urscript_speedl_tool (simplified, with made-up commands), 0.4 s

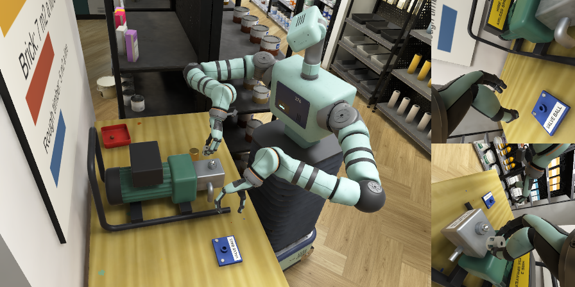R 28 756 891, -41 91 -7, 16 0 -99, 23, tips 13 20 105, 20 55 106, 5 56 105. L 104 790 643, -4 93 -38, 99 8 8, 49, tips 12 -8 104, 20 -70 105, 5 -70 105. Base. Camera 963, 5 63 77, 100 -7 0

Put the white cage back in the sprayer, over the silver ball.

right: speedl(in_tool([0.041, 0.057, -0.015, -0.04, -0.01, -0.11]), a=5)
right: rq_move(230)
right: set_thumb([-0.003, 0.000, -0.001])
right: set_index([0.000, 0.000, 0.000])
right: set_middle([0.001, 0.003, -0.001])
left: speedl(in_tool([-0.001, -0.001, 0.000, 0.00, 0.00, 0.00]), a=5)
left: rq_move(99)
left: set_thumb([0.000, 0.000, 0.000])
left: set_index([0.000, 0.000, 0.000])
left: set_middle([0.000, 0.000, 0.000])
set_base([0.000, 0.000, 0.000])
